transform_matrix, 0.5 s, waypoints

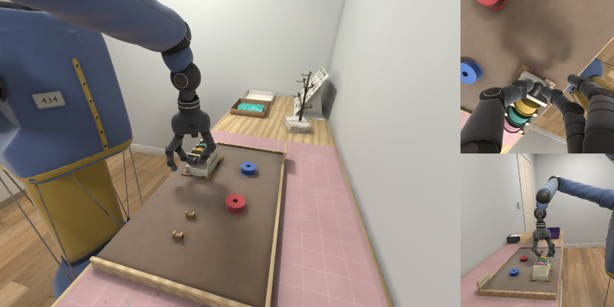R 515 164 92, -3 9 -100, -69 -73 -5, 38, tips 0 -18 176, 15 68 178, -15 18 181. Camera 934 -269 455, -48 73 -49, 83 56 3
matrix: 0.726 -0.687 -0.028 0.515 -0.682 -0.725 0.093 0.164 -0.084 -0.049 -0.995 0.092; gripper: 0.038; thumb: 0.000 -0.018 0.176; index: 0.015 0.068 0.178; middle: -0.015 0.018 0.181

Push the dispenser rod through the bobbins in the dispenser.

matrix: 0.727 -0.686 -0.028 0.514 -0.681 -0.726 0.095 0.165 -0.086 -0.050 -0.995 0.092; gripper: 0.055; thumb: 0.000 -0.029 0.175; middle: -0.015 0.029 0.181
